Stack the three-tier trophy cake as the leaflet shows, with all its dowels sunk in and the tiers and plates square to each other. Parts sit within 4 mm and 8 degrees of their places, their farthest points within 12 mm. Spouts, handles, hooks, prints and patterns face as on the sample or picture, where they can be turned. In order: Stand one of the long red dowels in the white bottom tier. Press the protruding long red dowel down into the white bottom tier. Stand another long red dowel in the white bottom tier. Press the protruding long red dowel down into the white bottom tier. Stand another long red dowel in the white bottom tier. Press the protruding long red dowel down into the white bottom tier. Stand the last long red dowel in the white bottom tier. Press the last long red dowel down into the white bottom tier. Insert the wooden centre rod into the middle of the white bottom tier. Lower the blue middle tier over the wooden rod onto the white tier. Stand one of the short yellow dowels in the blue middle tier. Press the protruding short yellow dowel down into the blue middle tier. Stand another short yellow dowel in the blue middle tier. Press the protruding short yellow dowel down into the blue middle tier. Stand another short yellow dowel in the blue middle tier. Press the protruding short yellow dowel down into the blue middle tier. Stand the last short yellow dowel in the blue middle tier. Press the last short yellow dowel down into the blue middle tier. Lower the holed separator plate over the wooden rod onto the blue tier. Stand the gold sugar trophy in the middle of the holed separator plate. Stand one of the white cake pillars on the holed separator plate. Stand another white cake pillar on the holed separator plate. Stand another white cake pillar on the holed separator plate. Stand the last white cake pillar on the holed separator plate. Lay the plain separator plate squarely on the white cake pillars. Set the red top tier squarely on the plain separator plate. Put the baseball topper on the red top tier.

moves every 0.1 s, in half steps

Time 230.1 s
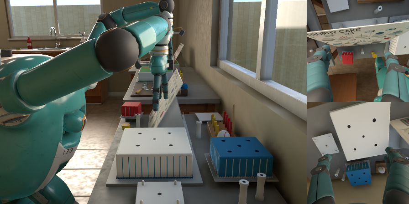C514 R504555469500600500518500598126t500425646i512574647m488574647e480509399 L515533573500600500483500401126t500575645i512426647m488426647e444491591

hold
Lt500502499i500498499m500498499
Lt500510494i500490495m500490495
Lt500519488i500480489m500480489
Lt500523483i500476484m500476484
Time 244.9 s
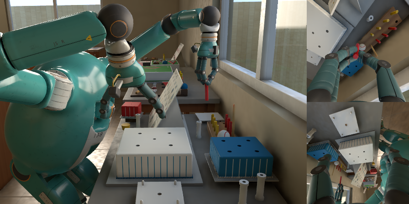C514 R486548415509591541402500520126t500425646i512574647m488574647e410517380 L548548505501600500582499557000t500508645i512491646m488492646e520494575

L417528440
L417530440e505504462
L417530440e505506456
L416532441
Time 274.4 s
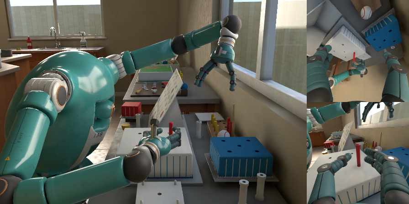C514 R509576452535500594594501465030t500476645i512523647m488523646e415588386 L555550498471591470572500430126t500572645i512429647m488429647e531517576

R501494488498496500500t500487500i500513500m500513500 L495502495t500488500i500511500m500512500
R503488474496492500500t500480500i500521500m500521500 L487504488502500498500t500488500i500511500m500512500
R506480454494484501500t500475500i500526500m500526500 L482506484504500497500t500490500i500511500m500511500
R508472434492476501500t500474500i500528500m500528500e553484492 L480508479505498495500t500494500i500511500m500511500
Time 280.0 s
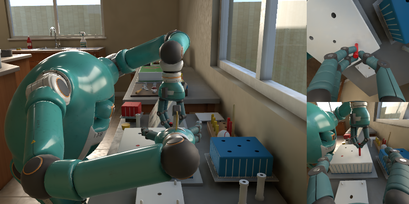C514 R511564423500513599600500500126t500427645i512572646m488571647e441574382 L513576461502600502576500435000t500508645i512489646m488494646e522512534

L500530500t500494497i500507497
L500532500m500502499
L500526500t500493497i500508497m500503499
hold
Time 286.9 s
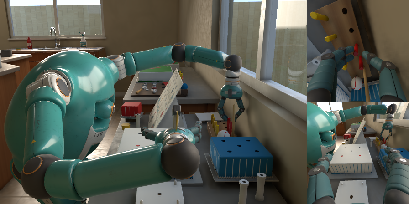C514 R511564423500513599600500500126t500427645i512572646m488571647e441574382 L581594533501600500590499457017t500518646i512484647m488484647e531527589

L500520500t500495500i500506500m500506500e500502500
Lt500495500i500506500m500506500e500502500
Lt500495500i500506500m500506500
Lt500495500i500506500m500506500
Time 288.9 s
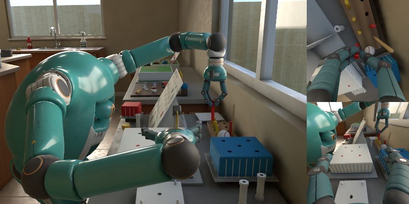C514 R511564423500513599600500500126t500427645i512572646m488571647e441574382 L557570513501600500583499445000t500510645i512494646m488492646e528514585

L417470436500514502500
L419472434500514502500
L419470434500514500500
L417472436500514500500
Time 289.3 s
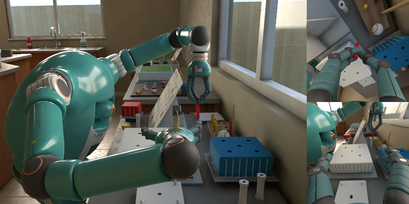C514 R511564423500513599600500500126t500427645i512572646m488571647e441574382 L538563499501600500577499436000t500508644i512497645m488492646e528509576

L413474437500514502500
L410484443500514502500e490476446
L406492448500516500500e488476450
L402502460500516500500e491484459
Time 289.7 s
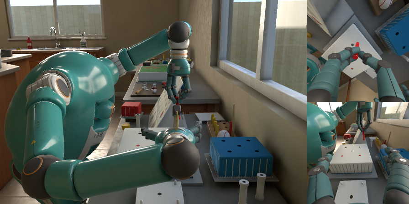C514 R511564423500513599600500500126t500427645i512572646m488571647e441574382 L518561487501600500569499428000t500508644i512498645m488492646e526504564

L398514474500514502500e492490463
L398524492500514502500e493492473
L401532506500514500500e495496477
L412532511498512500500e496498481
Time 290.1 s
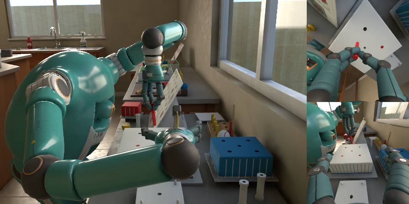C514 R511564423500513599600500500126t500427645i512572646m488571647e441574382 L496566486501600500561499421000t500508644i512498645m488492646e524502557

L428528511500510502500e498500484
L450520510500508502500e496498485
L467514506
L484506502
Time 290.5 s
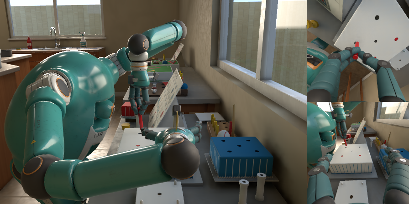C514 R511564423500513599600500500126t500427645i512572646m488571647e441574382 L485570488500600499557499418000t500508644i512498645m488492646e524502554

hold
L502500500
hold
hold
hold
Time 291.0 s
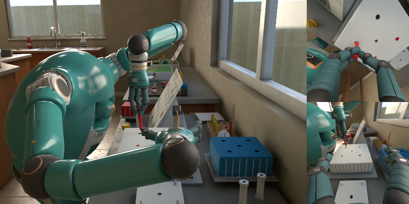C514 R511564423500513599600500500126t500427645i512572646m488571647e441574382 L486570488500600499557499418000t500508644i512498645m488492646e524502553

L502506500499500506500
L502510502499500512500
L504510502497500512500
L502510502497500510500
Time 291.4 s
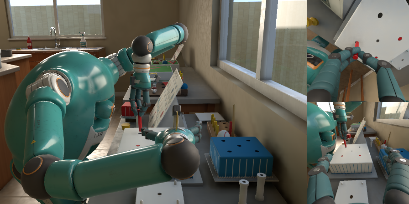C514 R511564423500513599600500500126t500427645i512572646m488571647e441574382 L486572489494600498557502418000t500508644i512498645m488492646e526505556

L500510502
L500508500500500502500
L500510500
L500512500
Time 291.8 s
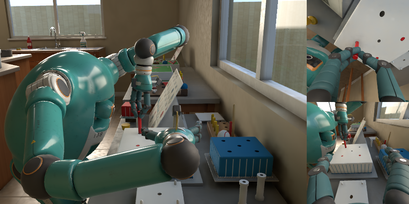C514 R511564423500513599600500500126t500427645i512572646m488571647e441574382 L486574489491600497557503418000t500508644i512499645m488492646e527507556

L500514500
L500518500
L500524500
L500528502
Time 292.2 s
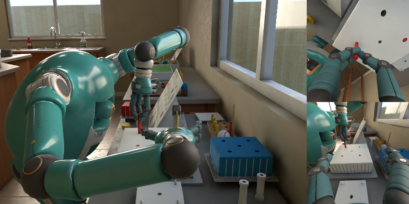C514 R511564423500513599600500500126t500427645i512572646m488571647e441574382 L486577489491600497557503418000t500508644i512499644m488492646e527508556

L500528502
L502524500
L502516500
hold
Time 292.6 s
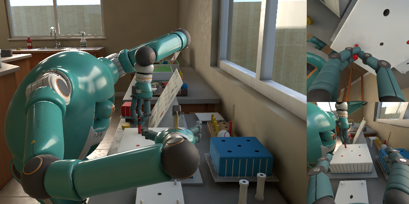C514 R511564423500513599600500500126t500427645i512572646m488571647e441574382 L486581489491600497557503418000t500508644i512499644m488492646e528510555

hold
L500510502
L500512500t500499499i500495501m500502499
L500512500t500509501i500486502m500492500
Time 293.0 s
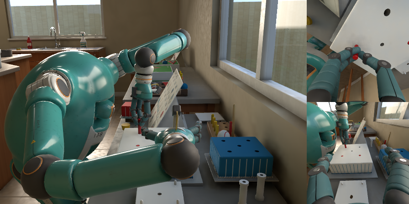C514 R511564423500513599600500500126t500427645i512572646m488571647e441574382 L486581489491600497557503418000t500508644i512498644m488491646e528511555

Lt500515501i500481502m500486500
L500494502t500516502i500478503m500485501
L498474502t500510501i500479503m500487501
L496454503t500504500i500483501m500491500
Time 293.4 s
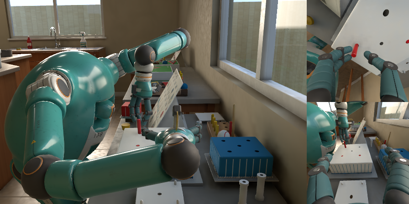C514 R511564423500513599600500500126t500427645i512572646m488571647e441574382 L486578489491600497557503418030t500524646i512476647m488476647e528510556

L493448507504502500500i500496500m500498500
L486462516514502498500i500502500m500502500
L479482524521500494500e479468473
L482500518517500496500i500503500
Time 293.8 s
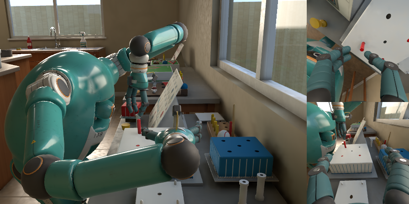C514 R511564423500513599600500500126t500427645i512572646m488571647e441574382 L482571493494600508557510418031t500524645i512475647m488476647e525504554

L491514509508500499500i500502500
L497520506
L498520504
L498520502
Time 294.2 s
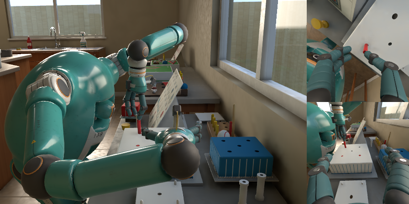C514 R511564423500513599600500500126t500427645i512572646m488571647e441574382 L481575494494599509557511419030t500524645i512477647m488477647e525504552

L500524500
L500534502
L500542502
L500546502t500502501
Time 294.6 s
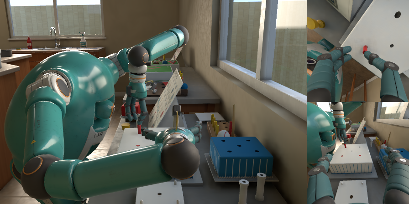C514 R511564423500513599600500500126t500427645i512572646m488571647e441574382 L482581494494599509557511419030t500524645i512477647m488477647e526507551

L498544504
L498538504t500501502
L498534504
L500528502
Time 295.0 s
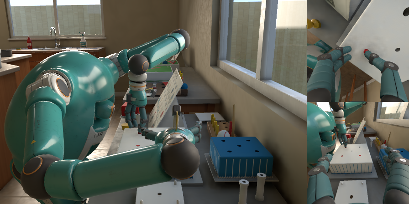C514 R511564423500513599600500500126t500427645i512572646m488571647e441574382 L482588494494599509557511418031t500525646i512477647m488477647e527511549

L500522502
L500516502
L498514504
hold
hold
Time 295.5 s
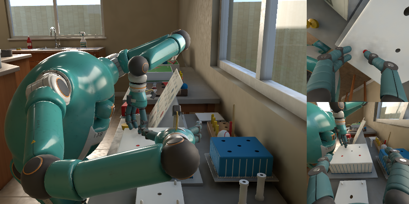C514 R511564423500513599600500500126t500427645i512572646m488571647e441574382 L482588494495600508557510418029t500523645i512477647m488477647e527511549

L497498506t500502501
L498480504
L502454500
L511434495502498500500t500499499e488464515
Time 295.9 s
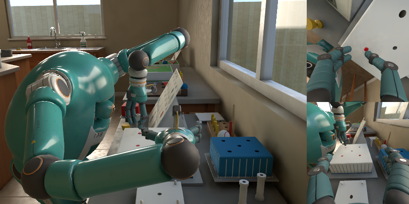C514 R511564423500513599600500500126t500427645i512572646m488571647e441574382 L482582494494599509557511419031t500525646i512477647m488477647e527509550

L532422488500488500500e487462523
L555418480498478500500e488466529
L571426476498470498500
L582434474498466498500
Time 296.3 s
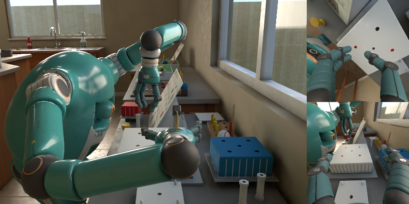C514 R511564423500513599600500500126t500427645i512572646m488571647e441574382 L495565489493600507571510430030t500524645i512477647m488477647e524502556

L591446479498464498500
L600460492498464498500
L603480511498464496500
L604498525498464496500
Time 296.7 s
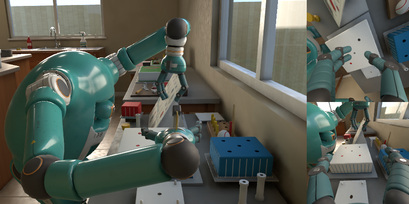C514 R511564423500513599600500500126t500427645i512572646m488571647e441574382 L517558489493600504587508452030t500524645i512477647m488477647e525502561

L601514534498464496500
L596528542498466496500
L591540547500466496500e509518543
L589546549500466496500
